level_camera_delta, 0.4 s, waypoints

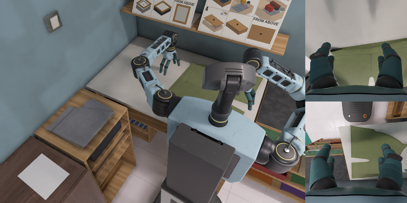R 362 757 671, 0 100 0, -84 0 54, 112, tips 19 -66 131, 19 66 131, -19 66 131, -19 -66 131. L 97 956 1125, 3 100 -7, 72 3 69, 112, tips 19 66 131, 19 -66 131, -19 -66 131, -19 66 131. Base. Camera 1072, -1 75 66, 100 2 0

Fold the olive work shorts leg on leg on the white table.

R500500500500500500500 L589495499508477504500
